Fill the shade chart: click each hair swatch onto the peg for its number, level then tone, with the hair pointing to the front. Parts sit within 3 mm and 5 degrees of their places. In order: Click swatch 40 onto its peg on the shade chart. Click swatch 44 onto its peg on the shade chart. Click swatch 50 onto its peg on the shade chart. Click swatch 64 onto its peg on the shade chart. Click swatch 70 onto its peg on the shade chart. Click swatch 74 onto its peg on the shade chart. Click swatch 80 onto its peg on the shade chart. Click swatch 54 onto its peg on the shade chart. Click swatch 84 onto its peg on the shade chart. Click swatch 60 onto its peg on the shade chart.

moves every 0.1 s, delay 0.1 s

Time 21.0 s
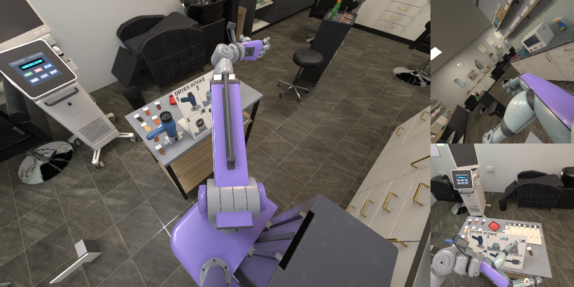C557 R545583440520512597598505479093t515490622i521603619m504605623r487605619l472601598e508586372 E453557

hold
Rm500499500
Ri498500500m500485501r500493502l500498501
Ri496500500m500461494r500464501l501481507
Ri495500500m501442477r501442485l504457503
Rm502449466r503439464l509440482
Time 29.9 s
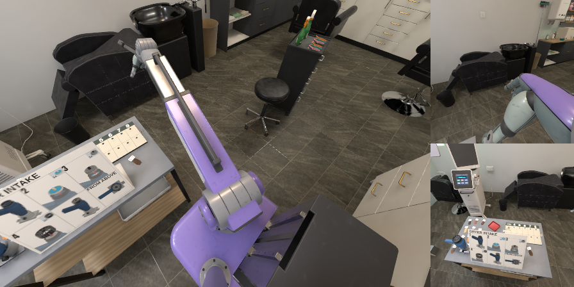C557 R400618442439579498498500600065t515490622i516603619m507536586r491531579l482533570e447586393 E453557

B502457556
B503453562
B503450565
B503447570
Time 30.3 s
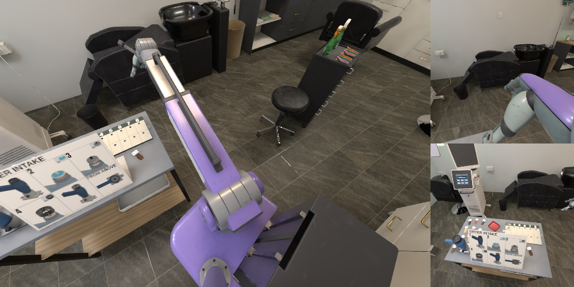C556 R400617442439579498498500600065t515490622i516603619m507536586r491531579l482533570e448586394 E453557

B503445573
B504441578
B505439580
B505437583
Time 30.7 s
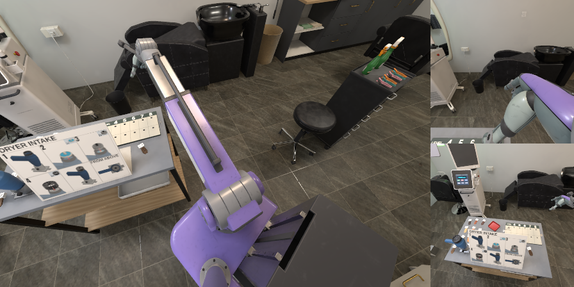C556 R400617442439579498498500600065t515490622i516603619m507536586r491531579l482533570e448586394 E453557

B505436584
B505435586
B505435585
B505436585
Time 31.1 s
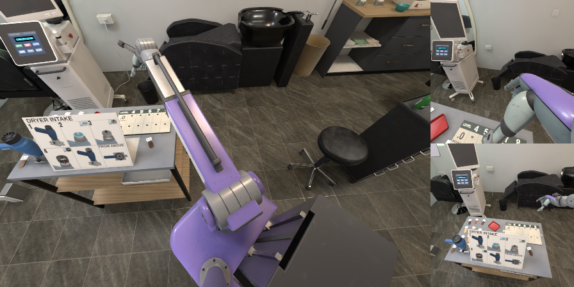C557 R399617442439579498498500600065t515490622i516603619m507536586r491531579l482533570e447586393 E453557

B505436585
B505437582
B504439580
B504441578
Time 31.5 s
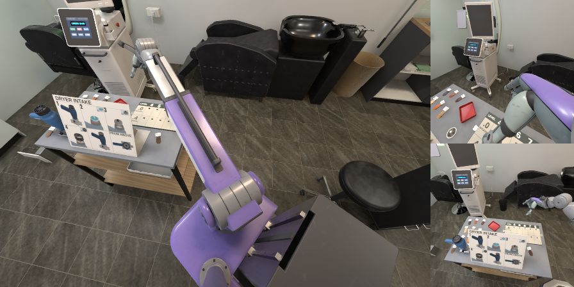C557 R399617442439579498498500600065t515490622i516603619m507536586r491531579l482533570e447586393 E453557

B504443576
B504444573
B503448568
B503452563
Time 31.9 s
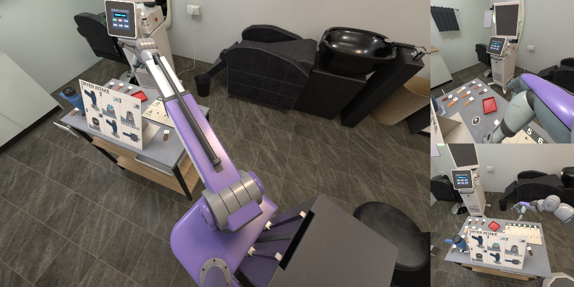C557 R399617442439579498498500600065t515490622i516603619m507536586r491531579l482533570e447586393 E453557

B502456558
B502460554
B502464548
B501469541
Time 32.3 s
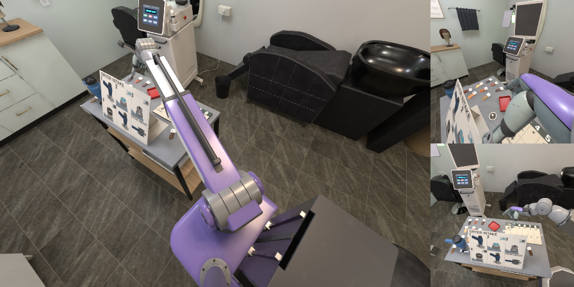C557 R399617441439579498498500600065t515490622i516603619m507536586r491531579l482533570e447586393 E453557

R500499499 B501474534
B501479528
B500483522
B500489514
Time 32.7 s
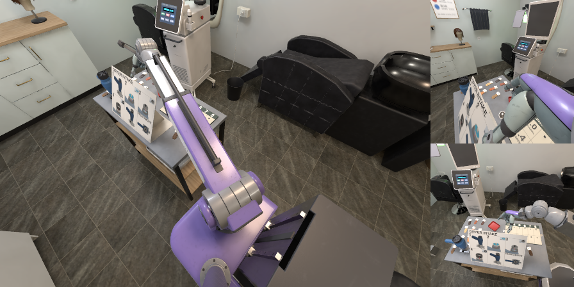C557 R399618441439579498498500600065t515490622i516603619m507536586r491531579l482533570e447586393 E453557

B500495507
hold
hold
hold
